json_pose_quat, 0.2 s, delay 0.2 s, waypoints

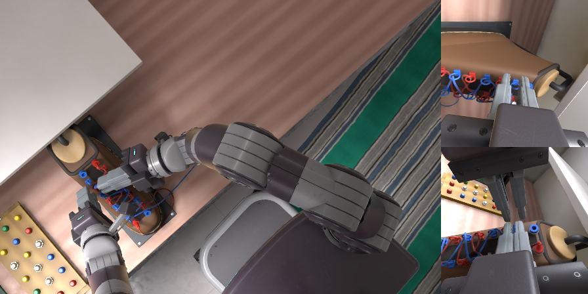R 477 120 1077, 42 84 -34, 70 -6 71, 5. L 487 167 1074, 69 -22 -69, 70 -6 71, 15. Base. Camera 258 -5 2266, 8 -9 -99, -73 -69 0
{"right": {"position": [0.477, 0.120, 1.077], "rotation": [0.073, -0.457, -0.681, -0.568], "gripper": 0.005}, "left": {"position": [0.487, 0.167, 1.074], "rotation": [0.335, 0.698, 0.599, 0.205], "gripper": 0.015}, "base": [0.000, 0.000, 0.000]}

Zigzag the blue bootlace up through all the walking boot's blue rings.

{"right": {"position": [0.490, 0.119, 1.072], "rotation": [0.045, -0.479, -0.682, -0.551], "gripper": 0.000}, "left": {"position": [0.501, 0.167, 1.067], "rotation": [0.353, 0.704, 0.589, 0.181]}}
